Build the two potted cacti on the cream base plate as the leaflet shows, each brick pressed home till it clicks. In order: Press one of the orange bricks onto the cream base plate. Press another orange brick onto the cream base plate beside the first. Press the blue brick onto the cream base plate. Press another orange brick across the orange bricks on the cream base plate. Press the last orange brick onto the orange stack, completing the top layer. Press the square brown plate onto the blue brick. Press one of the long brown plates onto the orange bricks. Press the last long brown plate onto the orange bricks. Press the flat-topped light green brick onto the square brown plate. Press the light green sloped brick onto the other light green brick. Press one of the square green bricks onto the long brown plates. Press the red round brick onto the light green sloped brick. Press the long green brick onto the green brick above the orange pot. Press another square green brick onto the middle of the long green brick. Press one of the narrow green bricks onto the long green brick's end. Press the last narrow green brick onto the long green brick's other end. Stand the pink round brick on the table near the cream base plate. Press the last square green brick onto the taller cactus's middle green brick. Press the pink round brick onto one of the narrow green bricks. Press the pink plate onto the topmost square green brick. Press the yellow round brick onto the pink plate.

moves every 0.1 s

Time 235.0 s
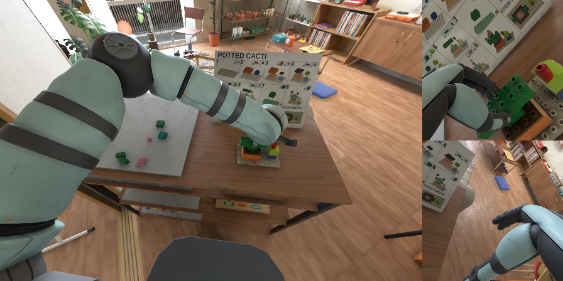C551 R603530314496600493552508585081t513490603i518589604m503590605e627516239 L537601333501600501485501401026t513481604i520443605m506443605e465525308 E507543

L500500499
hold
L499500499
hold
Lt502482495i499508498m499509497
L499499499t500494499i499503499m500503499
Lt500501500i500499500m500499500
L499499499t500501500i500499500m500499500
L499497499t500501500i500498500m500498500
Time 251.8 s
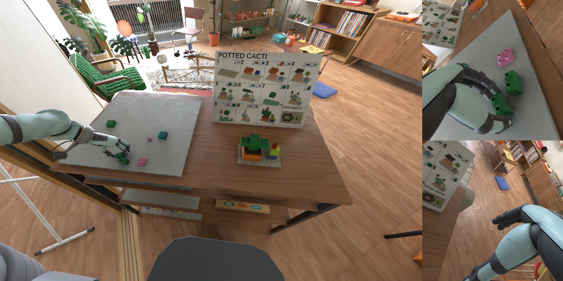C551 R603530314496600493552508585081t513490603i518589604m503590605e627516239 L408617330500600500404500471032t512484604i520439605m505439605e374532267 E507543

Lt500496500i500505500m500504500
Lt500501500i500501500m500504500
Lt500498500i500502500m501500500
L500493499t501492499i500504499m500502499
L500483499t501486497i500506498m500504498
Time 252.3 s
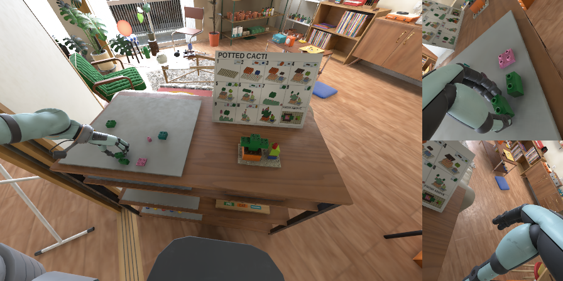C551 R603530314496600493552508585081t513490603i518589604m503590605e627516239 L409615330500600500404500471028t512483605i520442606m505441605e374531267 E507543

L501475499500498500500t501485497i499507498m500506498
L503471499500495500500t501485497i499508498m500507498
L511468499500492500500
L522467500500490500500
L533471501500489500500
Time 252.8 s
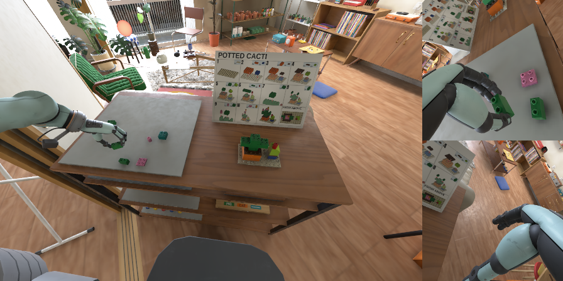C551 R603530314496600493552508585081t513490603i518589604m503590605e627516239 L416599331500600500409500459027t512482605i520443605m506442605e373527260 E507543

L543479501500487500500
L549486501500487500500
L552490500500487499500
L552493500500487499500
L551494500500487499500e516491530
